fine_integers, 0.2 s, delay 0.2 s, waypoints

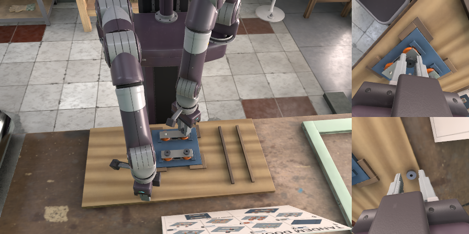R 570 -109 49, -1 1 -100, 98 -19 -1, 36. L 353 36 72, 0 0 -100, 79 62 0, 20. Base. Camera 938 -75 899, -61 8 -79, 10 100 3
57024,-10868,4898,-24187,-19887,-19,3553,35328,3616,7199,13737,28246,0,2029,0,0,0

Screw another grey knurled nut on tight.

56994,-10929,4961,-24184,-19884,-17,3553,35400,3597,6646,13839,28202,74,40,-15,-17,-3
